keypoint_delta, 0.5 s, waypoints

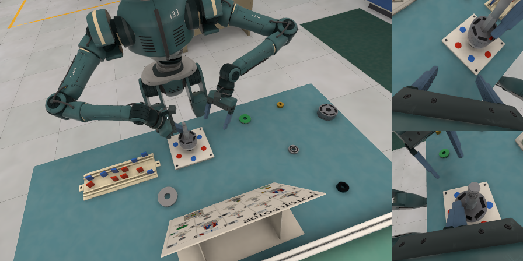R -123 677 526, 62 76 18, 29 0 -96, 0. L 7 689 573, -32 86 -39, -77 1 64, 90. Base. Camera 1591, -9 79 61, 99 11 0

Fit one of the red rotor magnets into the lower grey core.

R501506500498502500498502500 L543428506
